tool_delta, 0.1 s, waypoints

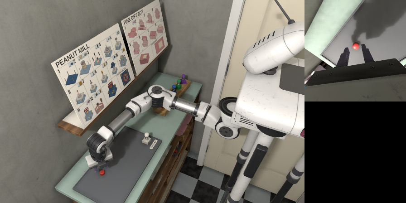R -238 957 650, -8 99 14, 87 0 50, 38. Base. Camera 1015, 1 64 77, 100 -1 0

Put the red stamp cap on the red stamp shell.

R497501520500501500500 B500500500
